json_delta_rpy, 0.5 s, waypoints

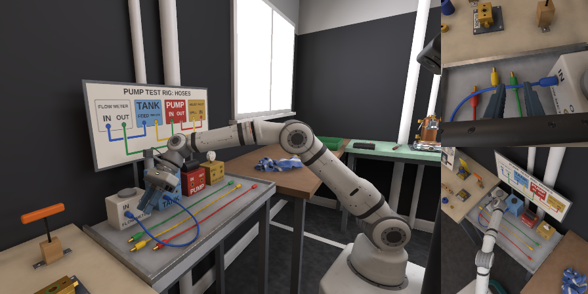R 548 559 85, -8 66 -74, 99 12 -1, 26. Camera -46 781 391, 73 -66 -20, -67 -74 -2

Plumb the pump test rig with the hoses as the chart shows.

{"arm": {"position": {"x": -4.2, "y": 10.4, "z": -2.4}, "rotation": {"roll": -0.1, "pitch": 0.4, "yaw": 8.4}}}
